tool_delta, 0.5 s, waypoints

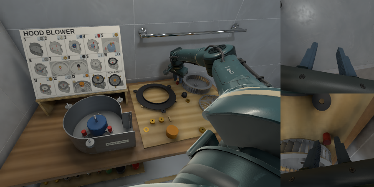R 250 470 700, 25 94 22, -65 -1 76, 29. L -179 915 -458, 34 90 -27, 2 -29 -96, 41. Base. Head -40 40. Camera 1311, 0 64 77, 100 0 0

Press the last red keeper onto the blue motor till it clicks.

R503500509500500500500 L500500500 B500500500 E504500
